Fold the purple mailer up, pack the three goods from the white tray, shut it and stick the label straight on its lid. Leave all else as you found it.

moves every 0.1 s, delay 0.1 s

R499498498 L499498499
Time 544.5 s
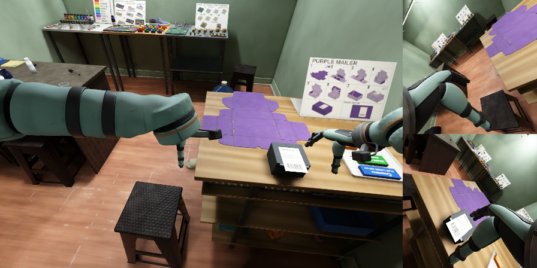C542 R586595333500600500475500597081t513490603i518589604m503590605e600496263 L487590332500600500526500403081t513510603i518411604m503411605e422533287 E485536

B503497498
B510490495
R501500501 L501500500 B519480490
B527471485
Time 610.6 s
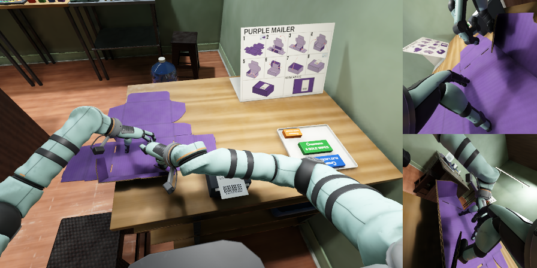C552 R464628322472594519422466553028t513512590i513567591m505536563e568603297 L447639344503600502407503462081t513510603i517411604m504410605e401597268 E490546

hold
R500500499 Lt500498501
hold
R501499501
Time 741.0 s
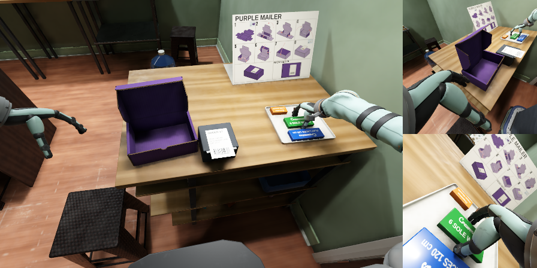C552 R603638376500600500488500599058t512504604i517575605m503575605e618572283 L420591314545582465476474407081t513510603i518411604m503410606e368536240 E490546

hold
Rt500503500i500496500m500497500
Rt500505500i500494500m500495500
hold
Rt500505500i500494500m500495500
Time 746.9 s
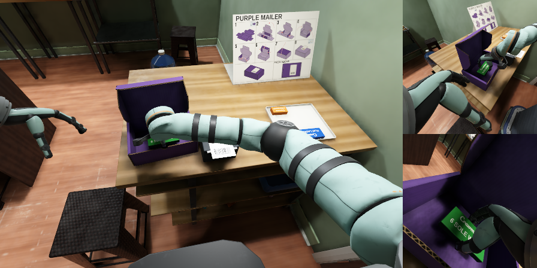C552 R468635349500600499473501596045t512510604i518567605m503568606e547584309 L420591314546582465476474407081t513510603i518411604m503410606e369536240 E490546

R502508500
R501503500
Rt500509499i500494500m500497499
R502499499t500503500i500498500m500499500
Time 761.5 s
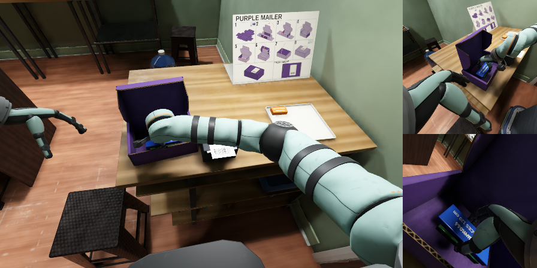C552 R467635348500600500473500596052t512507605i518571605m504571605e547584309 L420591314546582465476474407081t513510603i518411604m503410606e369536240 E490546

hold
hold
R502472497
R505448493
R517452481e519484509
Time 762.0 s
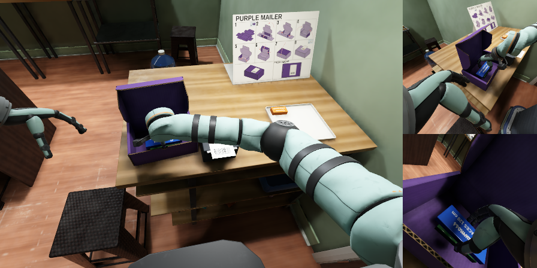C552 R467630348500600500473500596052t512507605i518571605m504571605e548582310 L420591314546582465476474407081t513510603i518411604m503410606e369536240 E490546

R531466471
R546480477
R556492489
R560498503
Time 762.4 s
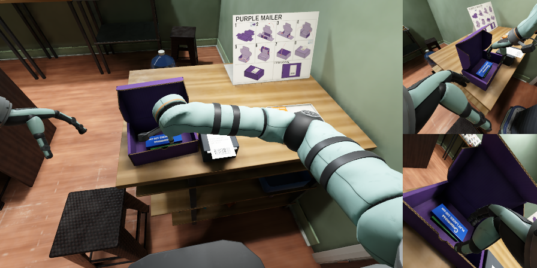C552 R480615339499600500473499596052t513507605i518571605m504571605e562579313 L420592314546582465476474407081t513510603i518411604m503410606e369536240 E490546

R560502513t500499500i500501500m500501500
R558503521
R555502526
R552501531500501499500
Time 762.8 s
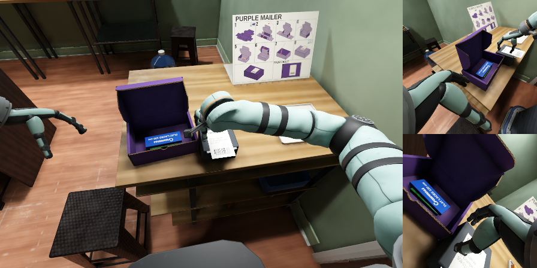C552 R505616344499600500473500596053t512507605i518572605m504572605e586577307 L420592314546582465476474407081t513510603i518411604m503410606e369536240 E490546

R550500535500502499500
R549500537500503500500
R549501535501503500500
R553501529501503500500
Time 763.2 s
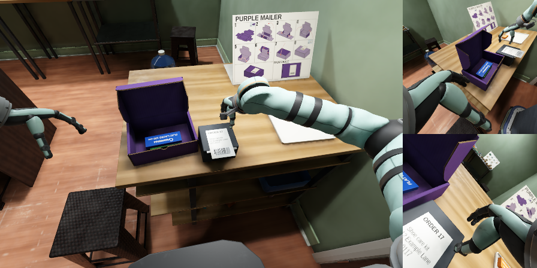C552 R528617360500600499476501597053t512506605i518572605m504572605e600573301 L420592314546582465476474407081t513510603i518411604m503410606e369536240 E490546

R556500521500503500500e523487486
R559499509500503500500
R560500497501503500500
R559500486501503499500
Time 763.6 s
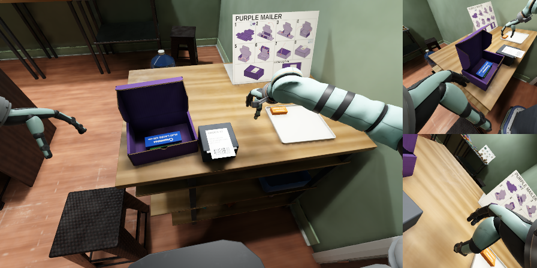C552 R552617369499600499480501598053t512506605i518572605m504572605e610567294 L420591314546582465476474407081t513510603i518411604m503410606e369536240 E490546

R557499480500503499500
R556500477500503500500
R556501478500503500500
R555505482
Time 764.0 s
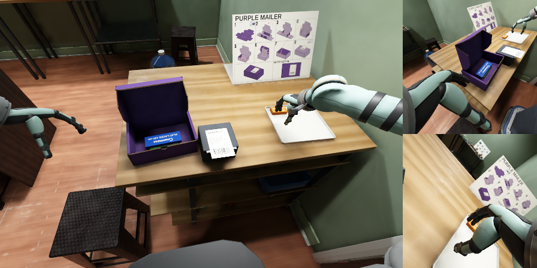C552 R578618362500600500484500599053t512506605i518572605m504572605e624558279 L420591314546582465476474407081t513510603i518411604m503410606e368536240 E490546

R553510487499501500500
R543518497
R530522507500501500500
R515514506
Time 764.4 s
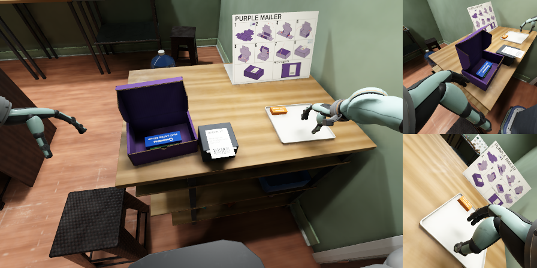C552 R601623357500600500486500599053t512506605i518572605m504572605e628552270 L420591314546582465476474407081t513510603i518411604m503410606e368536240 E490546

R504503501
hold
hold
hold
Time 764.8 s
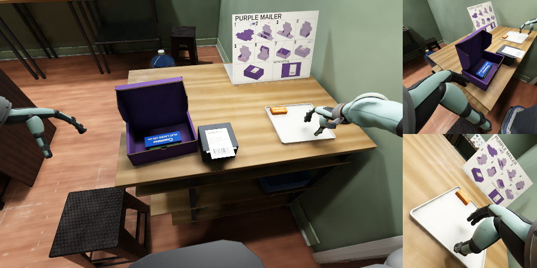C552 R605627359499600500487500599053t512506605i518572605m504572605e628554271 L420591314545582465476474407081t513510603i518411604m503410606e368536240 E490546

hold
R499499500
R498499500
hold
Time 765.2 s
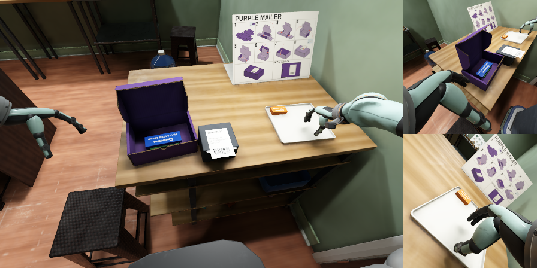C552 R605627359500600500487500599053t512506605i518572605m504572605e628554271 L420591314545582465476474407081t513510603i518411604m503410606e368536240 E490546

hold
hold
R490499516t500505500i500495500m500495500
R480499533500501500500
